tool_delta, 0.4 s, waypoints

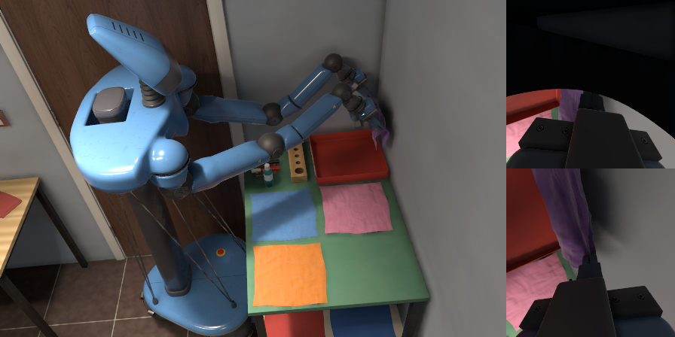R 357 1170 1394, 66 75 2, 75 -66 2, 2. L 351 1170 1593, 66 75 1, 75 -66 2, 3. Base. Camera 2217, -8 69 72, 99 11 0

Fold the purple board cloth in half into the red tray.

R498500499500500500499 L499500499500500500501
